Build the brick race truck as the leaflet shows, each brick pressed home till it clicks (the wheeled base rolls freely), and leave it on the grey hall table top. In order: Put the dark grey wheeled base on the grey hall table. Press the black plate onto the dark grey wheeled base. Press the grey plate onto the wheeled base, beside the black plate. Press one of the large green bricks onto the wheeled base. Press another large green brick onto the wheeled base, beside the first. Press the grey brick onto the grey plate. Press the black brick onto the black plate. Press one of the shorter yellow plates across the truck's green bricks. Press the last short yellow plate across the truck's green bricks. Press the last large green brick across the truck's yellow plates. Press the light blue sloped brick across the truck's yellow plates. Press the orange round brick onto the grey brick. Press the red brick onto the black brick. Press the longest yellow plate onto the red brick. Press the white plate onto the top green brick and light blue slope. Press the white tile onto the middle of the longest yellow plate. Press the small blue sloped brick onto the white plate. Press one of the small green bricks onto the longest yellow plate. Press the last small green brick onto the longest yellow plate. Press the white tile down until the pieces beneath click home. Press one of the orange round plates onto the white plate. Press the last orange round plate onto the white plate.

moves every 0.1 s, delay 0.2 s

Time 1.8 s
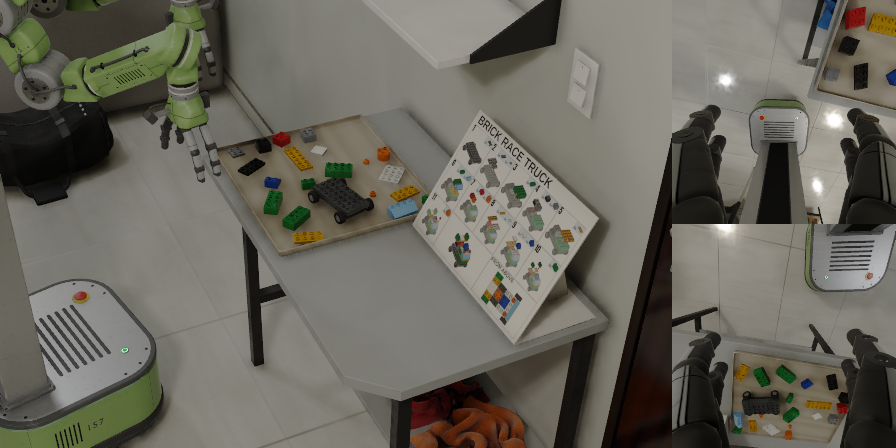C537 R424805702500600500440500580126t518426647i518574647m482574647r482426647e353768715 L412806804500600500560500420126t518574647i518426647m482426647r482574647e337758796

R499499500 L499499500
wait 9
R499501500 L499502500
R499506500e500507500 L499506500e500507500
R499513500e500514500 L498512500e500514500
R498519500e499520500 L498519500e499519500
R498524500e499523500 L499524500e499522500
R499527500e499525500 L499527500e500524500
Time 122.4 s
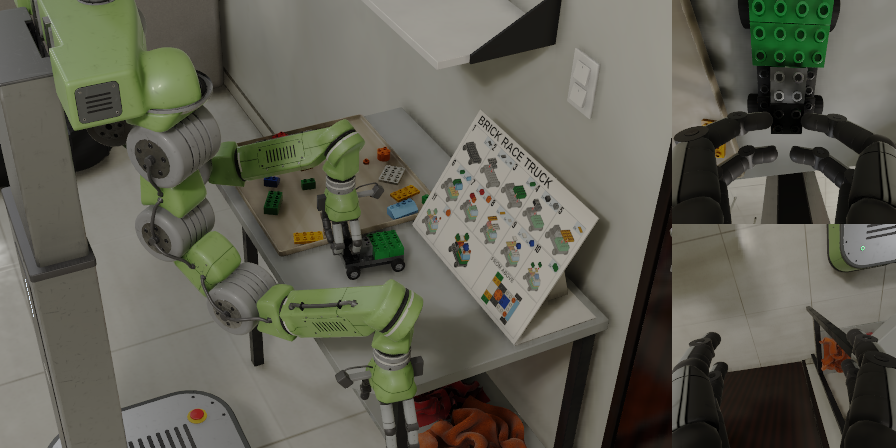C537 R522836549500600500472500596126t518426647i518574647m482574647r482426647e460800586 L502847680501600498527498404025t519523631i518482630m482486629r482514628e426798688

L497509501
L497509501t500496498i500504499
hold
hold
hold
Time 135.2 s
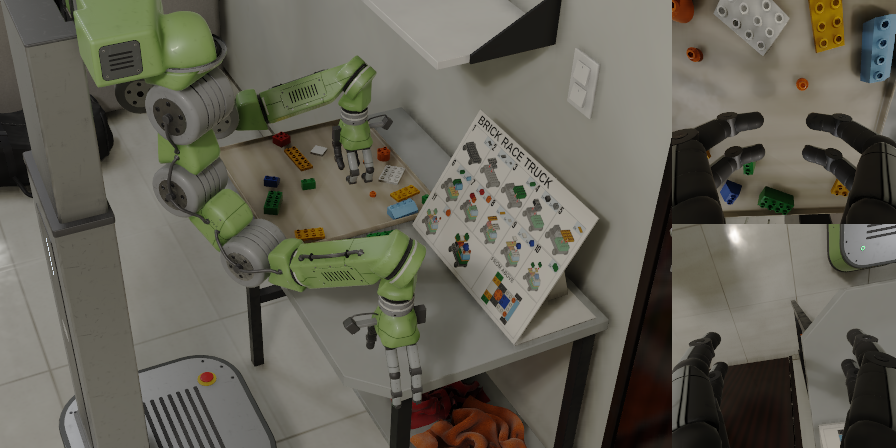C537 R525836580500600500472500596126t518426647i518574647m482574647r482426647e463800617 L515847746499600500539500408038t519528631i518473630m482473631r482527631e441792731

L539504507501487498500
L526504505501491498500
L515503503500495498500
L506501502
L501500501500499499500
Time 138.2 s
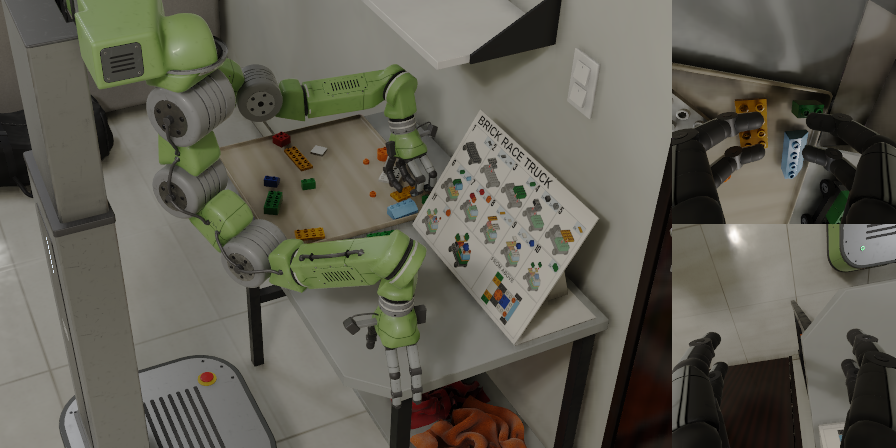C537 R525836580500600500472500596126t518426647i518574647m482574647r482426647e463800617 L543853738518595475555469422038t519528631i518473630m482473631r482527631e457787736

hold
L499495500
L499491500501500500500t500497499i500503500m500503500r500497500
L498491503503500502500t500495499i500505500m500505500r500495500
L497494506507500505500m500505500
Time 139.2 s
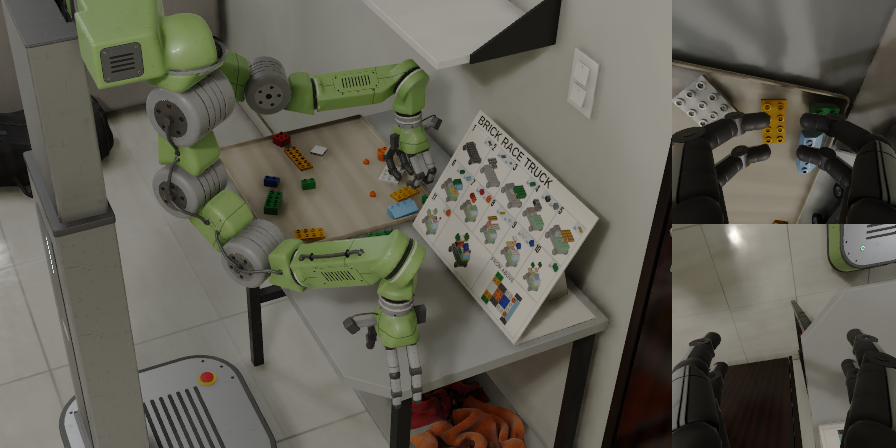C537 R525836580500600500472500596126t518426647i518574647m482574647r482426647e463800617 L541850744502600498558497418025t518521630i518480630m482480631r482520630e463780733

Lt500501500i500501500m500501500r500499500
Lt500497499i500503499m500503499r500496499
Lt500498501i500498501m500498501r500502501
Li500498501
L499503500
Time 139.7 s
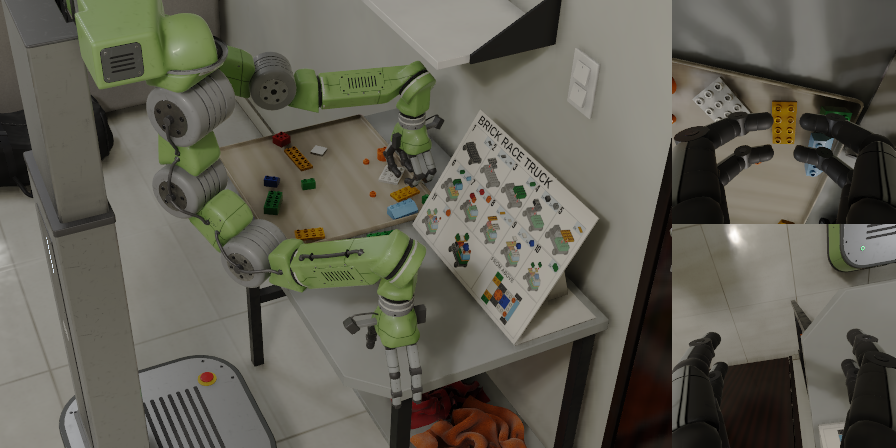C537 R525836580500600500472500596126t518426647i518574647m482574647r482426647e463800617 L541849745500600500558500418022t518520630i518483630m482482630r482517630e465778733

L499507500
L498512500m500499500
L498515501
L498514500
L499510500t500497500i500503500m500503500r500497500
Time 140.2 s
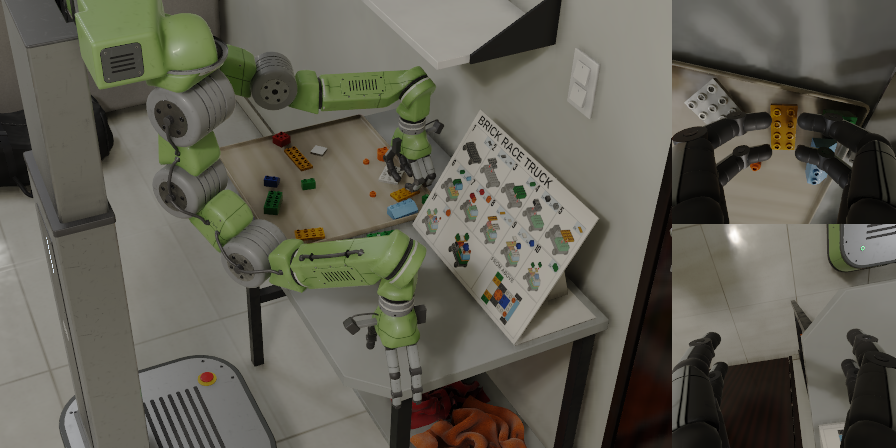C537 R525836580500600500472500596126t518426647i518574647m482574647r482426647e463800617 L541854745500600500557500418023t518520631i518481631m482480631r482519630e466778733

L498507500t500495500i500505500m500505500r500495500
L499503501t500495500
L498502501t500501500i500501500m500502500r500498500
Lt500498498i500504498m500503498r500498498
Li500506497m500504498r500497498
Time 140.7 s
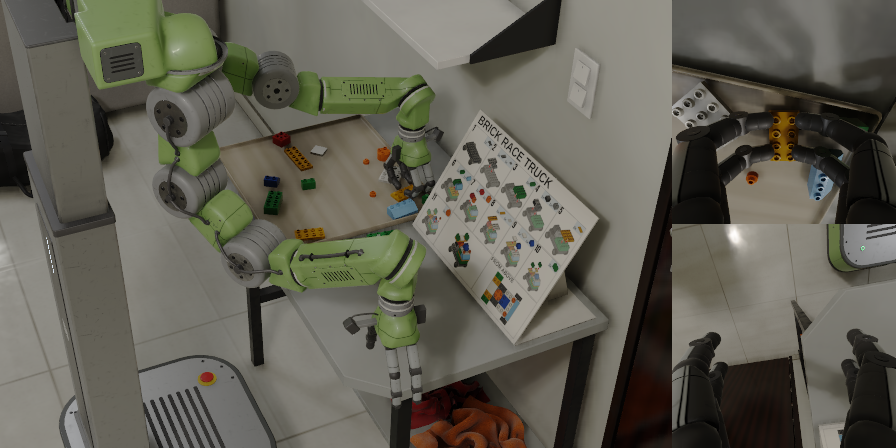C537 R525836580500600500472500596126t518426647i518574647m482574647r482426647e463800617 L541857745501600500557500418019t519517631i518482631m482484631r482515630e466778733

Lt500497498m500503498
Li500505498
Lt500496499i500505499m500503499r500497499
Lt500496499i500504499m500504499r500496499
Lt500496499i500504499m500504499r500496499
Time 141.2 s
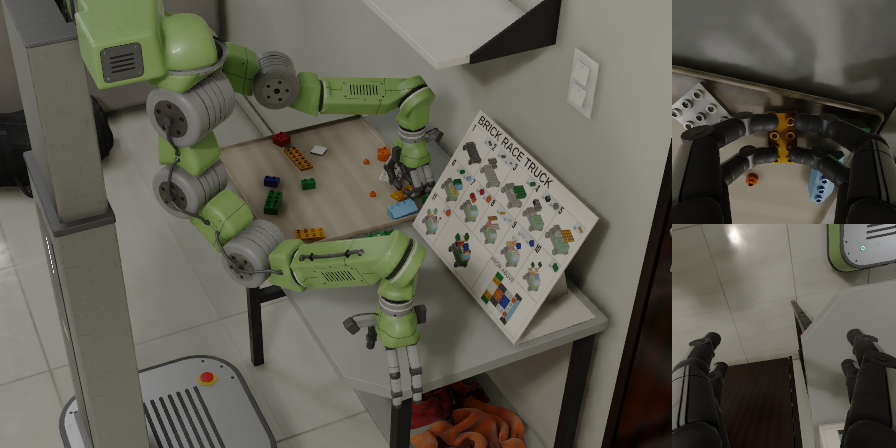C537 R525836580500600500472500596126t518426647i518574647m482574647r482426647e463800617 L541858745500600500558500418011t518515629i518488628m482488628r482512628e466778733

Lt500496499i500504499m500504499r500496499
Lt499500500i500499500m500500501r500500501
Lt500505501i500493502m500493502r500507502
Lt500509502i500489503m500489503r500511503
Li500490503m500488503r500511503
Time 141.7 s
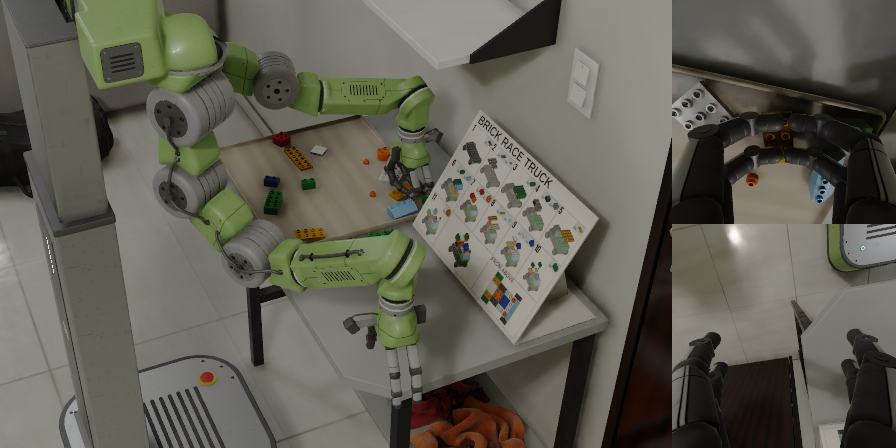C537 R525836580500600500472500596126t518426647i518574647m482574647r482426647e463800617 L541858745500600500558500418006t518512629i518490628m482491628r482509628e466778733

Li500492502m500490503r500508502
Li500494502m500492503r500503501
Li500495502
Li500495502m500495502
L498499501i500496502m500495502
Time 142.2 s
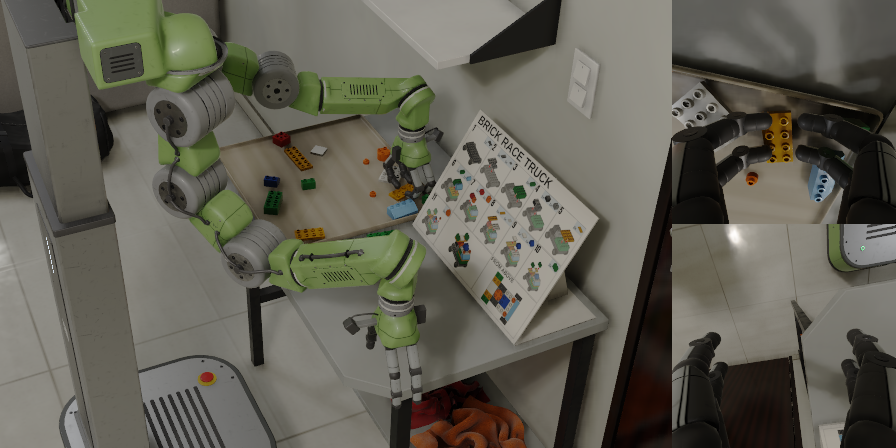C537 R525836580500600500472500596126t518426647i518574647m482574647r482426647e463800617 L541858745500600500558500418023t518520630i518480630m482480630r482520631e466778733

L498495501
L498489500m500498502
L498483500i500501500m500502500
L499481500i500503499m500504499
L499483500m500504499
L499489500
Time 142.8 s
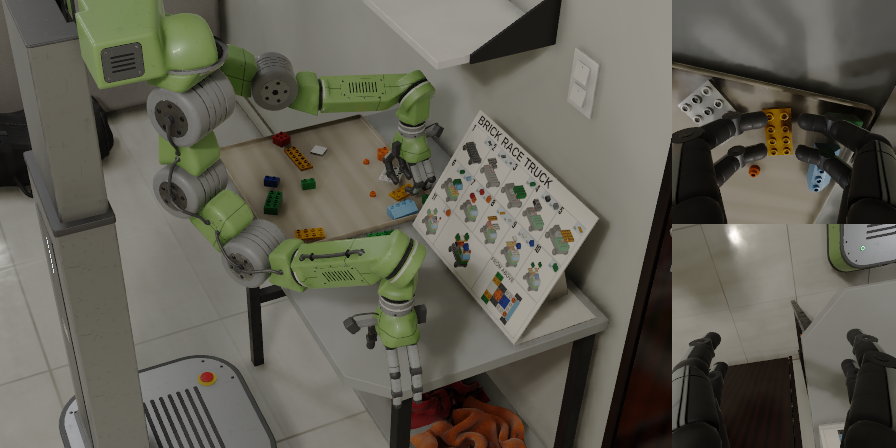C537 R525836580500600500472500596126t518426647i518574647m482574647r482426647e463800617 L541853745500600500558500418026t518520630i518477632m482477632r482520631e465779733

hold
hold
hold
L497500502500497500500
L496501503500495500500
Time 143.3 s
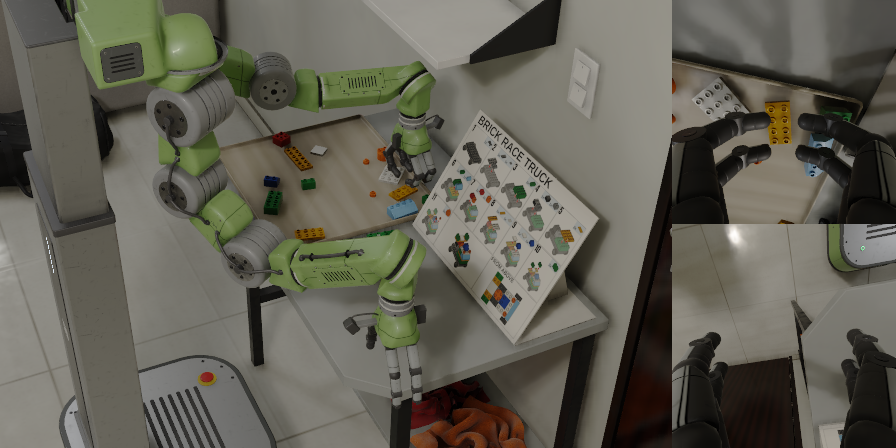C537 R525836580500600500472500596126t518426647i518574647m482574647r482426647e463800617 L541849745500600500558500418024t518520630i518480631m482480631r482520631e465778733

L496502503500494500500
L496504503500494500500
L497510502
L498515501
L499515501
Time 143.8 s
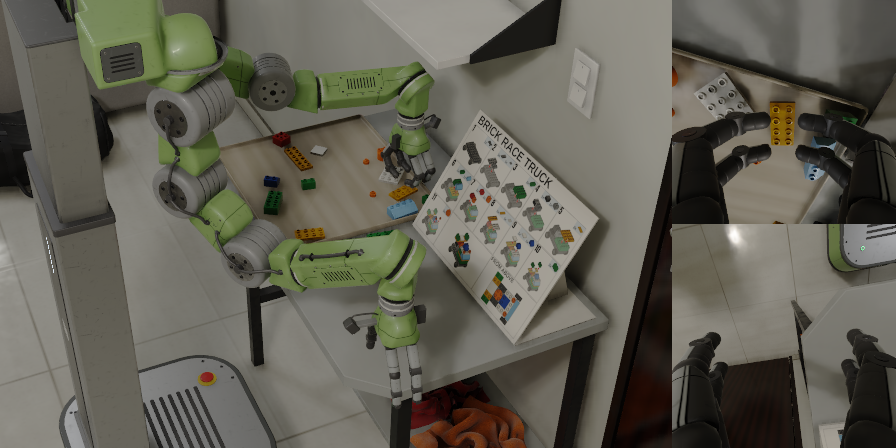C537 R525836580500600500472500596126t518426647i518574647m482574647r482426647e463800617 L540851746500600500565500424024t518520630i518480631m482480631r482520631e464779733

L498512500t500498500i500503500m500503500r500497500
L498508500t500496500i500505500m500505500r500495500
L498504500i500505500m500505500r500495500
L499501501t500496500i500505500m500505500r500495500
Lt500500499i500503498m500504498r500497498
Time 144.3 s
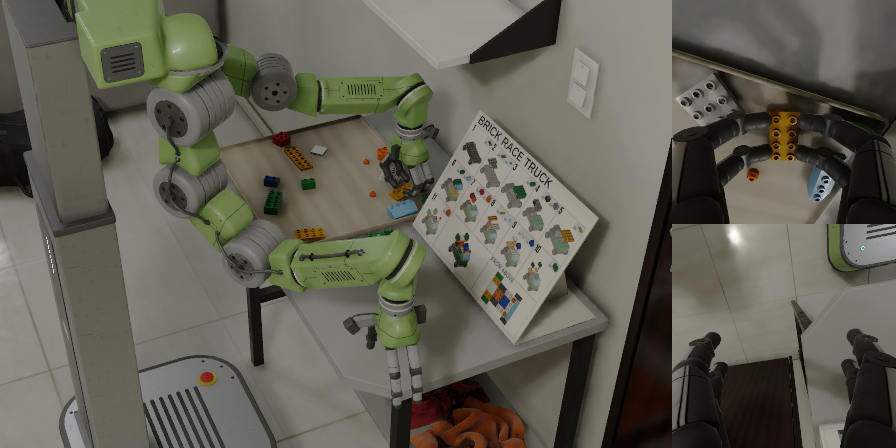C537 R525836580500600500472500596126t518426647i518574647m482574647r482426647e463800617 L540858746500600500565500424020t518518631i518482631m482482631r482518631e465779734

Lt500498497i500507496m500507496r500493496
Lt500495496i500510494m500511494r500490494
Lm500510495
hold
hold
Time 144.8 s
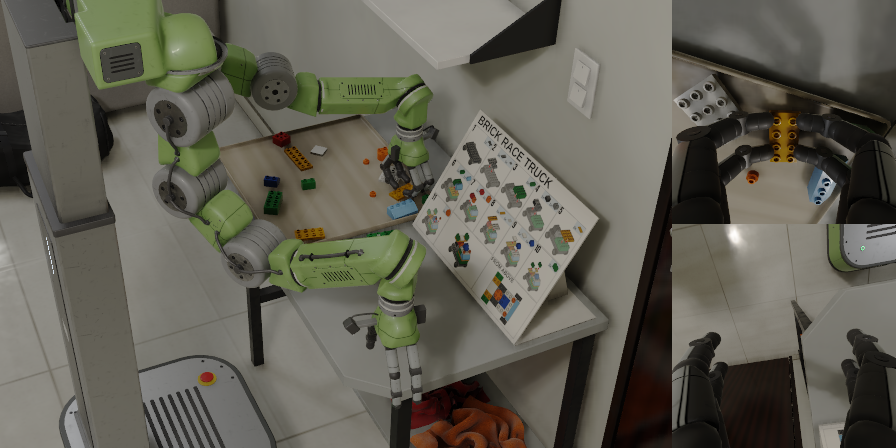C537 R525836580500600500472500596126t518426647i518574647m482574647r482426647e463800617 L540858747500600500565500424019t518518630i518483631m482483631r482518631e465779734

L498496500
L498492500
L499485500
L499479499
L498477496500501500500
L496479490500502500500
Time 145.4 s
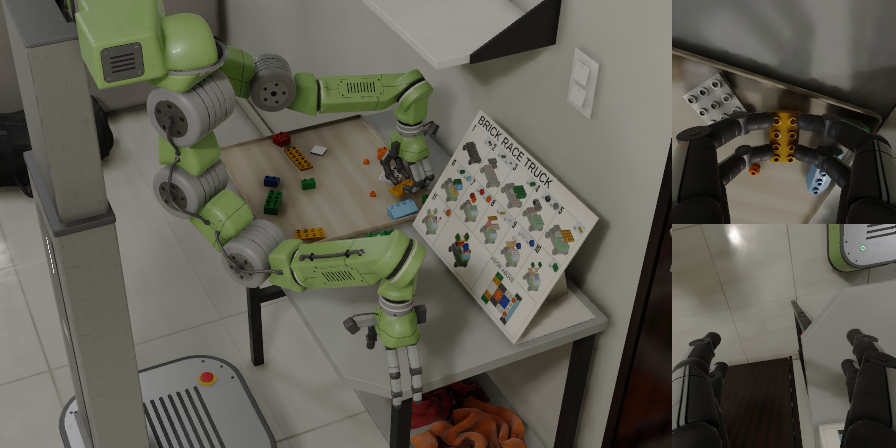C537 R525836580500600500472500596126t518426647i518574647m482574647r482426647e463800617 L540853746500600500565500424019t518518630i518483631m482483631r482518631e464780733

L495479481500504500500
L494477472500505500500
L492477460500508501500
L490479452500509501500
L489484448500510500500
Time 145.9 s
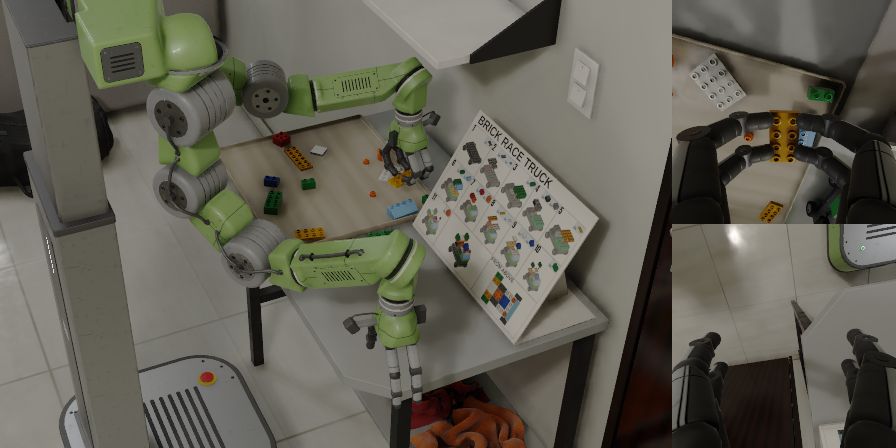C537 R525836580500600500472500596126t518426647i518574647m482574647r482426647e463800617 L538841734500600500558500418019t518518630i518483631m482483631r482518631e460781727

L489490448500510500500
L489496448500510501500
L490500448500511501500
L489505448499511501500
L489508449499510500500
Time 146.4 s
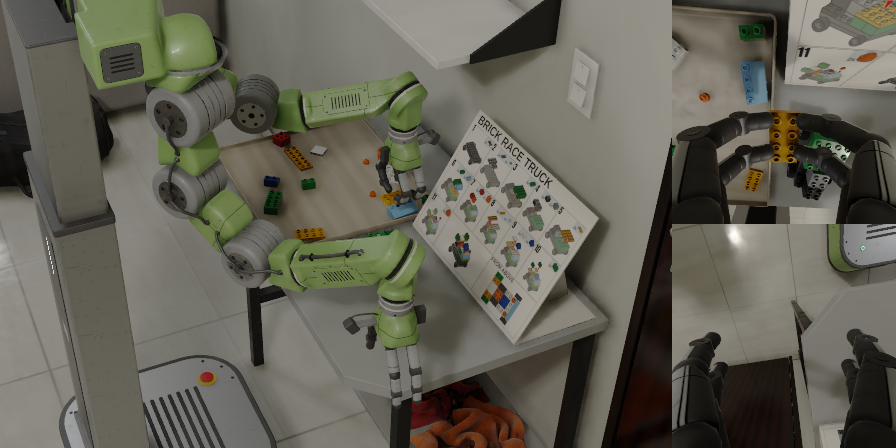C537 R525836580500600500472500596126t518426647i518574647m482574647r482426647e463800617 L533837706500600501542501409019t518518630i518483631m482483631r482518631e457783714

L491510457500508500500
L493509466500506500500
L495507477499505500500
L496505487
L497503495
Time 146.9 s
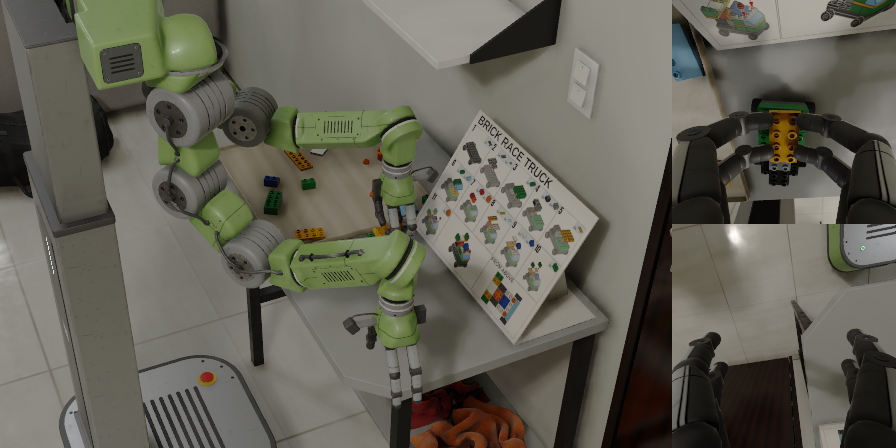C537 R525836580500600500472500596126t518426647i518574647m482574647r482426647e463800617 L529841685500600501528501404019t518518630i518483631m482483631r482518631e455784705

hold
hold
hold
L499503501
L499506501500501500500
L499506501
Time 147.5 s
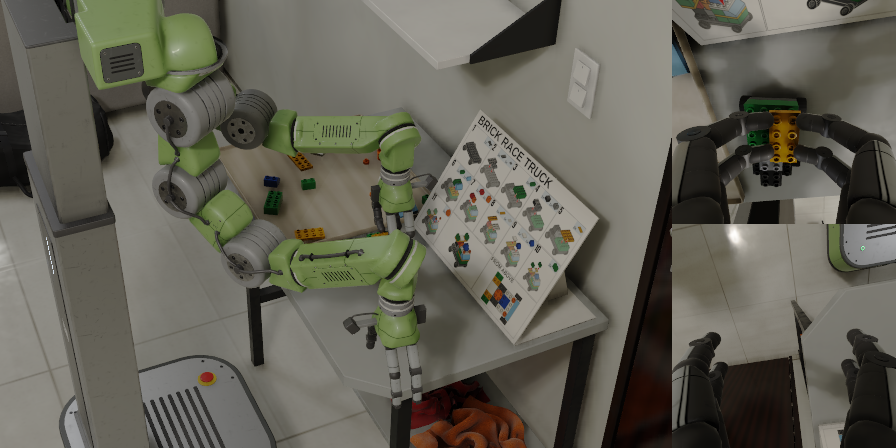C537 R525836580500600500472500596126t518426647i518574647m482574647r482426647e463800617 L529843683500600501528501404019t518518630i518483631m482483631r482518631e455784705

L499503500
L498502500
L498501500
L498501500
L499501500
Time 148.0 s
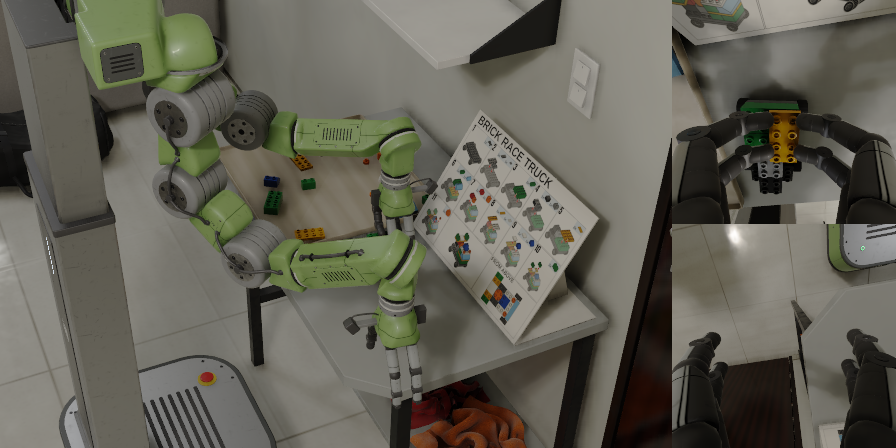C537 R525836580500600500472500596126t518426647i518574647m482574647r482426647e463800617 L529845683499600501527501404019t518518630i518483631m482483631r482518631e455785705

L499503501
L498504501
hold
hold
hold
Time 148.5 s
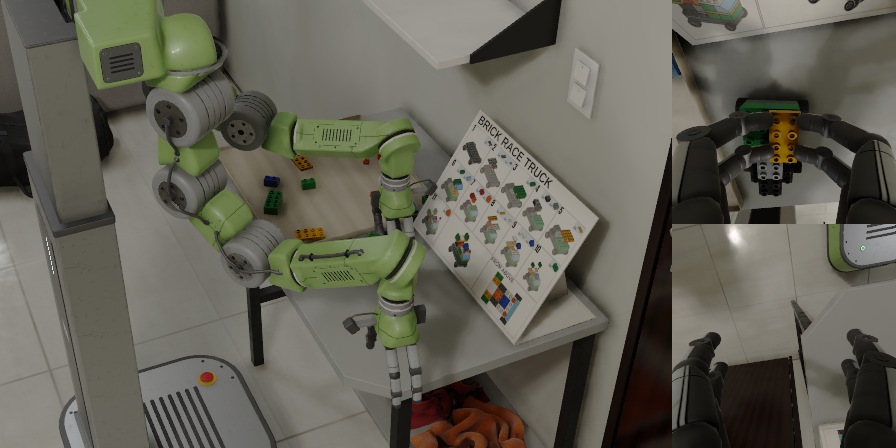C537 R525836580500600500472500596126t518426647i518574647m482574647r482426647e463800617 L529846683500600501527501404019t518518630i518483631m482483631r482518631e455785705

L499502501t500496498i500507496m500508496r500492496
L499500501t500499500i500503499m500503499r500497499
Lt500501500i500499500m500499500r500501500
Lt500502500
Lt500503500i500497500m500497500r500502500
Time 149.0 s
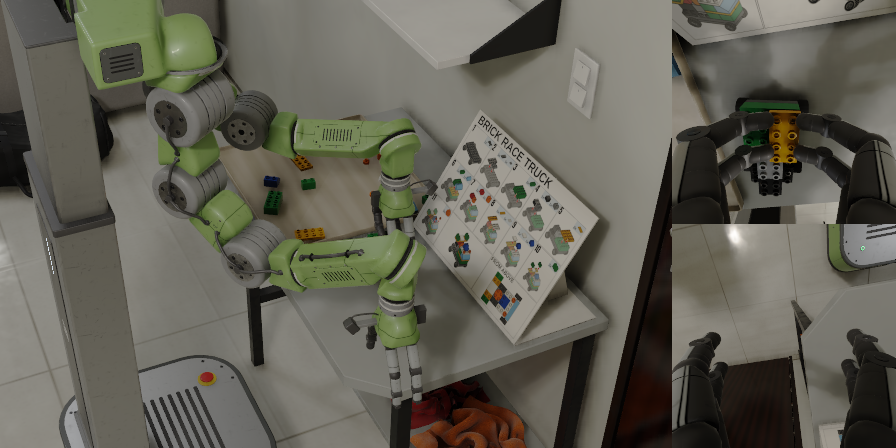C537 R525836580500600500472500596126t518426647i518574647m482574647r482426647e463800617 L529846683500600501527501404019t518518630i518483631m482483631r482518631e455785705

L498499500t500503500i500497500m500497500r500503500
Lt500503500i500495500m500495500r500505500
hold
L499498501
Lr500501500
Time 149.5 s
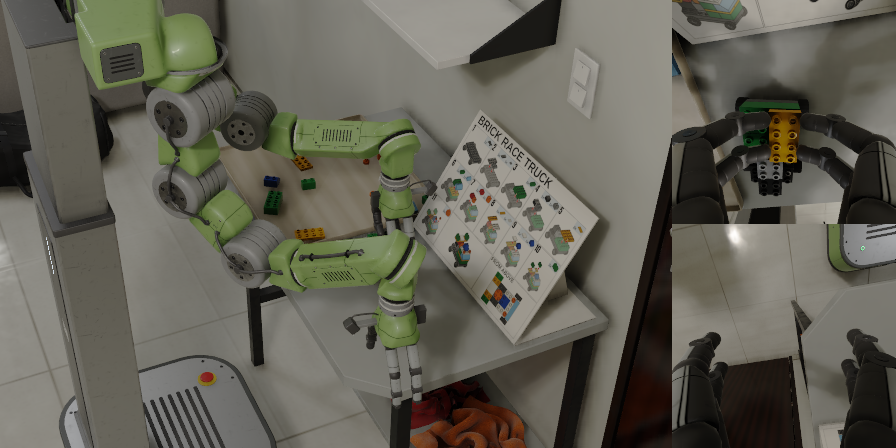C537 R525836580500600500472500596126t518426647i518574647m482574647r482426647e463800617 L529846683499600501527501404029t518523630i518478631m482477631r482523631e455785705

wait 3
L499498500
Lt500497500i500503500m500503500r500497500
L499497500t500494500i500505500m500509500r500492500
L498496500t500495500i500505500m500505500r500490500
Li500505500m500505500r500495500
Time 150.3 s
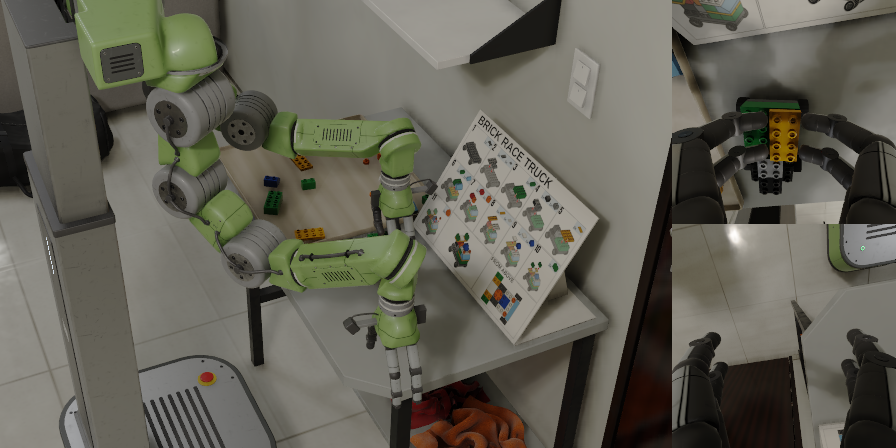C537 R525836580500600500472500596126t518426647i518574647m482574647r482426647e463800617 L529845683499600501527501404028t518522630i518478631m482478631r482522631e455785705

L497499500t500498500i500505500m500505500r500495500
L496500500i500505500
L496500500t500497500r500498500
L497500500t500496500
L497500500t500498499i500504498m500505498r500495498
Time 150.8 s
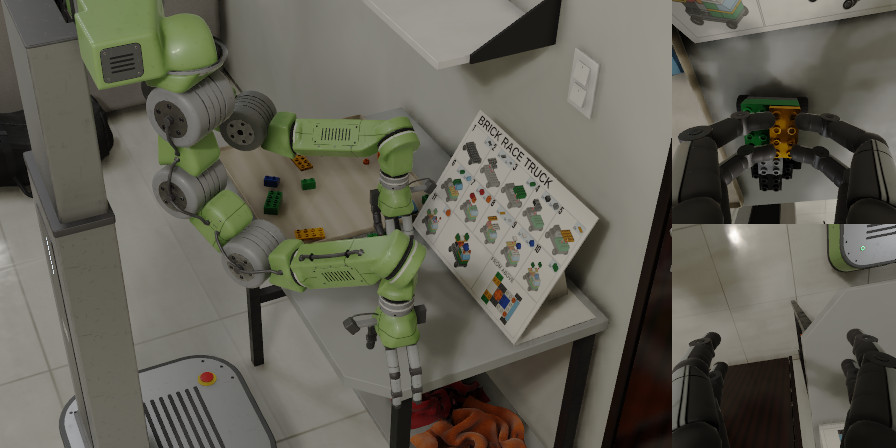C537 R525836580500600500472500596126t518426647i518574647m482574647r482426647e463800617 L528845683500600501527501404014t518516630i518486631m482487631r482513631e454785705

L496500499t500499500i500501500m500500499r500499500
L496500499499501500500t500499500m500499500r500501500
Lr500502501
L499500501
L499501501
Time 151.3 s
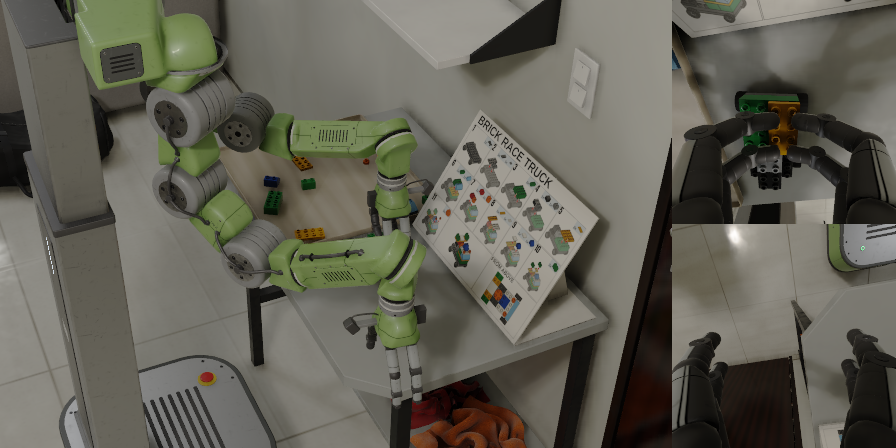C537 R525836580500600500472500596126t518426647i518574647m482574647r482426647e463800617 L527845682499600500526500403009t518513630i518488631m482487630r482512630e453786705

L498504501i500499500
L498507501
L497511501
L496515501
L495517502t500501502
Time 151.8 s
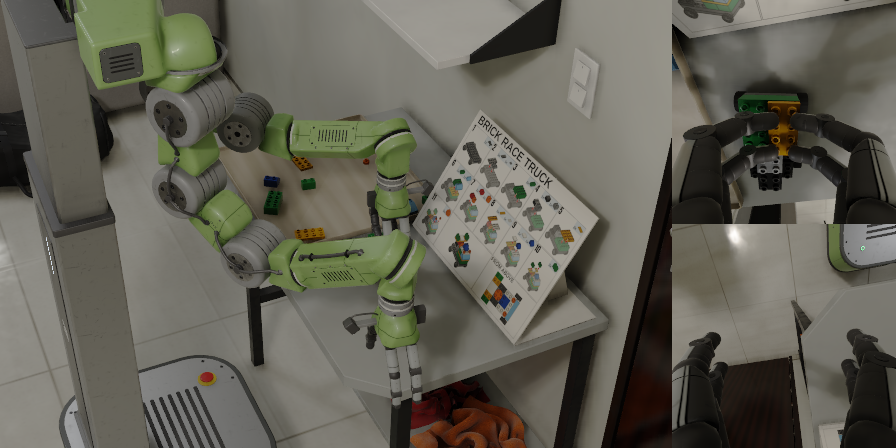C537 R525836580500600500472500596126t518426647i518574647m482574647r482426647e463800617 L527846682500600500526500403009t518512630i518487630m482487630r482512630e453786705

L495516502i500499502m500499502r500502502
L495518502501500501500m500499503
L494518502t500502503i500498503r500503503
L494517502t500503504i500498504m500498505r500504504
L495512502t500501502i500500502m500499502r500501502
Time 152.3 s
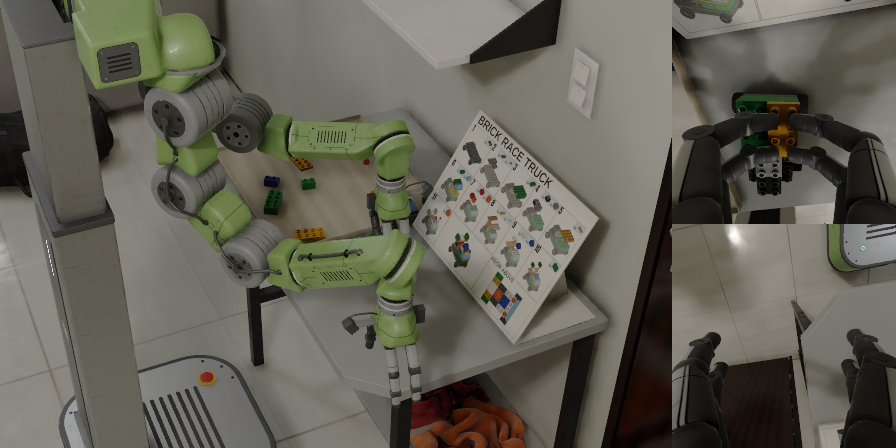C537 R524835580500600500472500596126t518426647i518574647m482574647r482426647e463800617 L527847682502600500526500403007t518511629i518488629m482488628r482511628e453787705

L496506501t500499500i500503499m500502500r500497500
L497498501t500498499i500504498m500503499r500496499
L498491501t500498500i500503499m500502500r500497500
L499487501t500500501i500501501r500499501
L498488500t500503502i500496503m500496503r500505503
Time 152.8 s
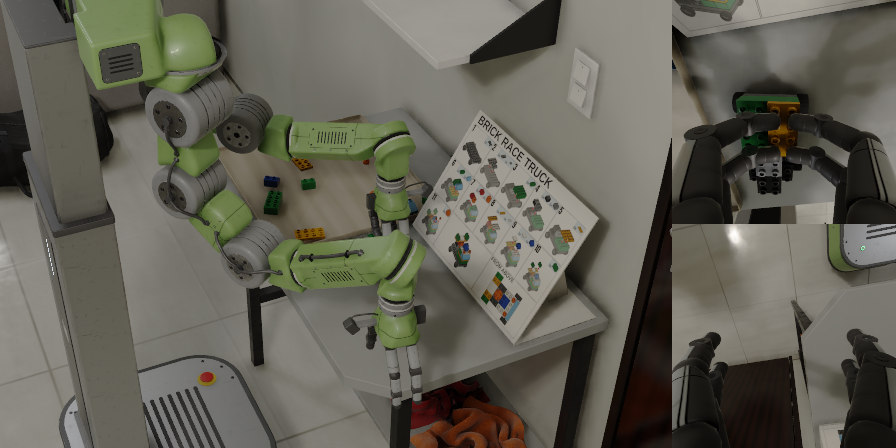C537 R525836580500600500472500596126t518426647i518574647m482574647r482426647e463800617 L527846682500600501526501403003t518510628i518491628m482491628r482509628e453786705

L498494500
L499497500
hold
hold
L495498503t500505500i500495500m500495500r500505500
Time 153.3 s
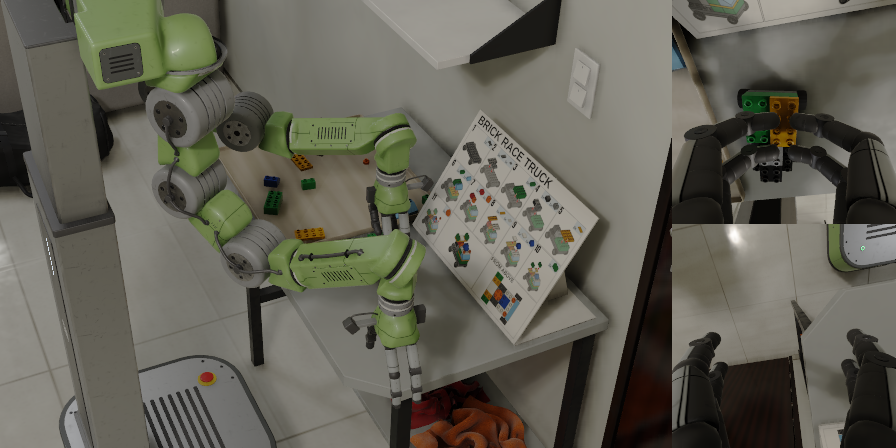C537 R525836580500600500472500596126t518426647i518574647m482574647r482426647e463800617 L527843682500600501526501403009t518513630i518488630m482488631r482513631e453785705

L490497505t500511502i500489500m500489500r500510500
L482498509500501500500r500510500
L474499513500502500500t500507501
L465501518500502500500t500502499
L458503522500502500500
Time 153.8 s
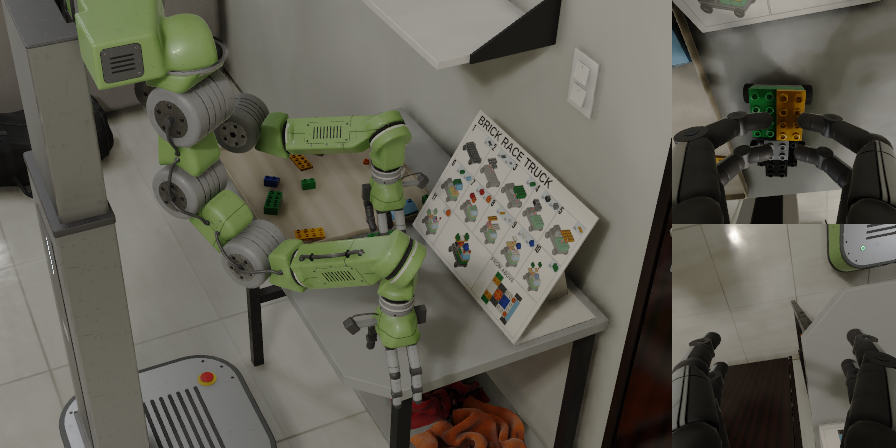C537 R525836580500600500472500596126t518426647i518574647m482574647r482426647e463800617 L522842685500600500525500403028t518522632i518478631m482478631r482522631e446790707

L454506524500503501500
L454508524500503501500
L454510524500503501500
L455511523501502501500
L462510520501502501500
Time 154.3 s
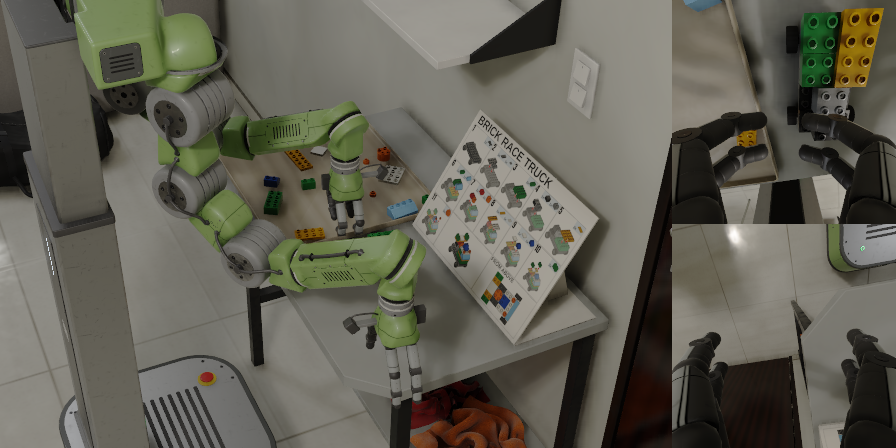C537 R525836580500600500472500596126t518426647i518574647m482574647r482426647e463800617 L499844696501600500520499402031t518523631i518476631m482476631r482524631e423799716

L470509515
L479507511500501501500
L487505507
L494502503
L497500501
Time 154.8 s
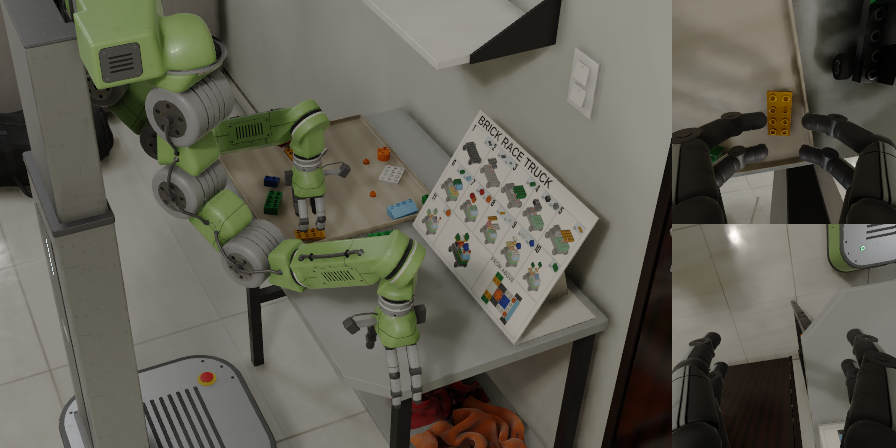C537 R525836580500600500472500596126t518426647i518574647m482574647r482426647e463800617 L483849704500600500518500402031t518523631i518476631m482476631r482524631e409802720

hold
hold
L499504500
L499509501
L499514501
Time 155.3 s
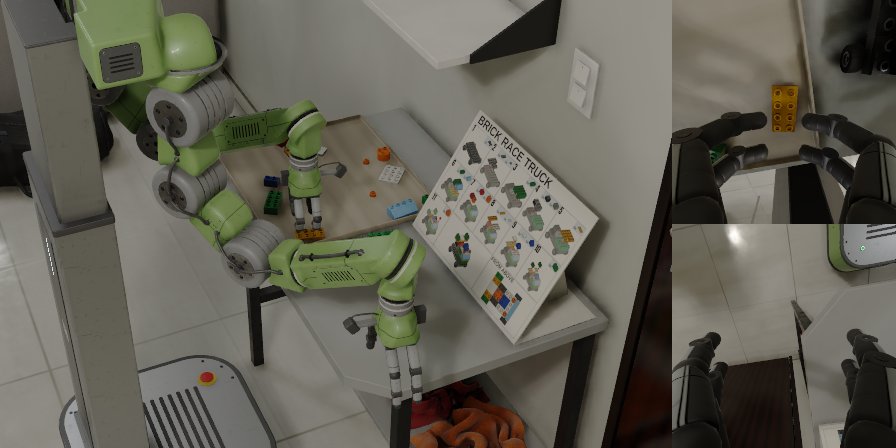C537 R525836580500600500472500596126t518426647i518574647m482574647r482426647e463800617 L482850705500600500518500402031t518523631i518476631m482476631r482524631e408802720

L499517500
L499516500
L499513500t500495500i500503500m500503500r500497500
L499509501t500493500i500505500m500505500r500494500
L499505501m500505500
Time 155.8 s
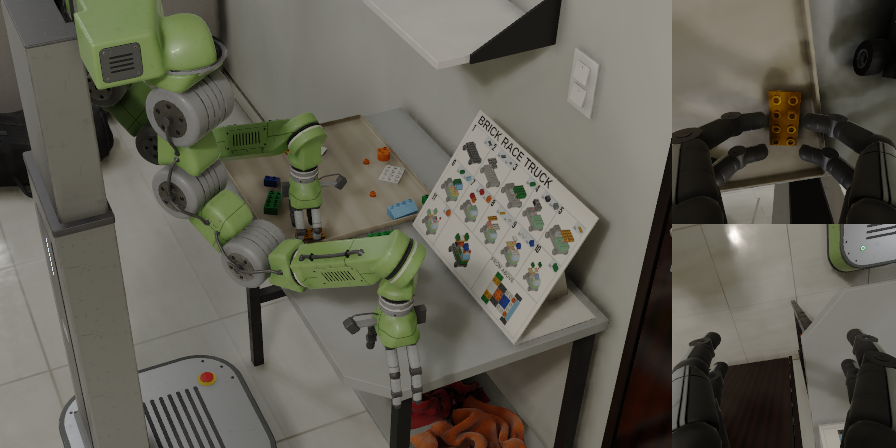C537 R525836580500600500472500596126t518426647i518574647m482574647r482426647e463800617 L483858705499600500518500402030t518523631i518477631m482477631r482523631e408805720

Li500505500m500505500r500495500
Lt500501499i500503499m500503498r500497498
Lt500499498i500506497m500506496r500494496
hold
L498502500500501500500i500505498m500505497
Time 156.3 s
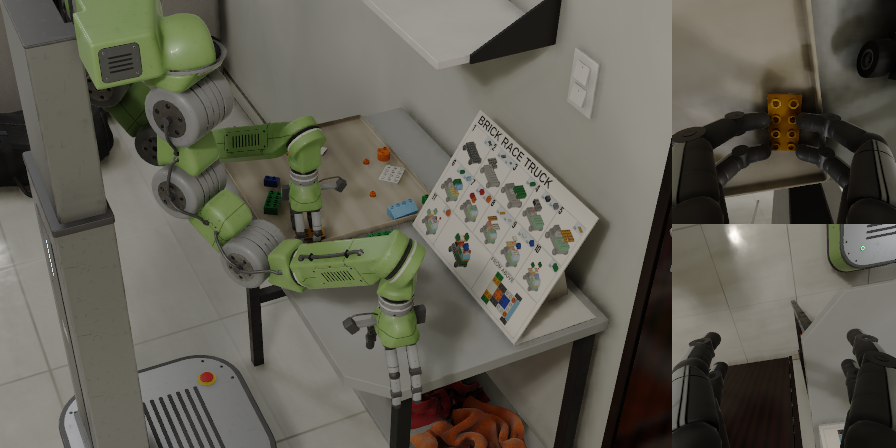C537 R525836580500600500472500596126t518426647i518574647m482574647r482426647e463800617 L483859705500600500518500402023t518519630i518480630m482480631r482521631e408805720

hold
hold
L498499500
L498497500
L499492501m500507497r500493497
L500488501i500504499r500492497
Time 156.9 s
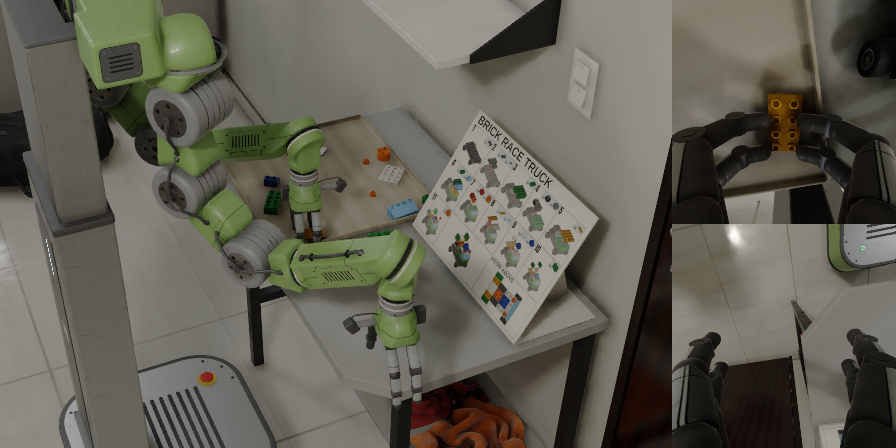C537 R525836580500600500472500596126t518426647i518574647m482574647r482426647e463800617 L483859705500600500517500401020t518518629i518482629m482479630r482521631e407805720

L503486499t500498499i500505498m500508496r500491496
L508486496499499500500t500497499m500509496r500490496
L518484493
L528482490498498499500
L539480486496497499500
